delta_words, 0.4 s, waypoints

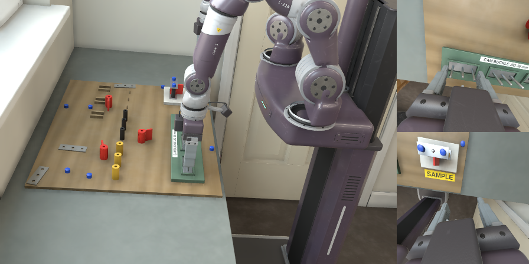R 86 614 1557, 0 100 -1, -38 1 92, 68. L 47 696 1032, 0 100 1, -6 -1 100, 68. Base. Camera 759, 5 52 85, 99 -11 0

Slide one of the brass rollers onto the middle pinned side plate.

R right 0 L up 8 tipaway 0 open 1 B500500500
